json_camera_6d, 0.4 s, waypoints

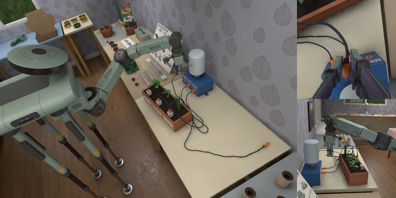R 207 -177 1244, 20 68 70, -16 -69 71, 13. Base. Camera 1001, -20 -68 -71
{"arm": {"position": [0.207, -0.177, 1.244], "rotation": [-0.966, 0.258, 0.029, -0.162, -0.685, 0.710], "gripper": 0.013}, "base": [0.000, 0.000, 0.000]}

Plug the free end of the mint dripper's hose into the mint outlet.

{"arm": {"position": [0.202, -0.159, 1.348], "rotation": [-0.917, 0.383, -0.112, -0.347, -0.625, 0.699], "gripper": 0.000}, "base": [0.000, 0.000, 0.000]}
